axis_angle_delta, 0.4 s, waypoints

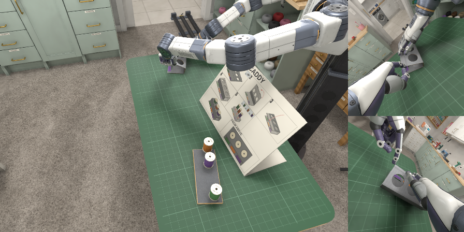R 617 90 817, 8 2 -100, 97 24 8, 29, tips 56 104 74, 27 144 97, 4 151 105, -17 143 100, -40 122 85. L 643 262 861, -8 4 -100, -48 87 7, 0, tips 33 -78 94, 29 -110 121, 5 -40 64, -10 -38 59, -22 -38 55. Base. Camera 291 1112 1593, 24 -60 -76, -93 -37 0

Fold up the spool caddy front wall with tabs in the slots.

right position: 0.9 0.3 -1.8; rotation: 0.09 0.59 0.80 0.5; gripper: 3.0; thumb: 0.0 0.0 0.0; middle: 0.0 0.3 -0.4; ring: 0.0 0.3 -0.6
left position: 0.7 -2.6 -1.9; rotation: -0.33 0.89 -0.32 0.2; thumb: 0.0 0.0 0.1; index: 0.0 0.0 0.0; middle: 0.0 0.0 0.0; ring: 0.0 0.1 0.0; little: 0.0 0.0 0.0
base: 0.0 0.0 0.0
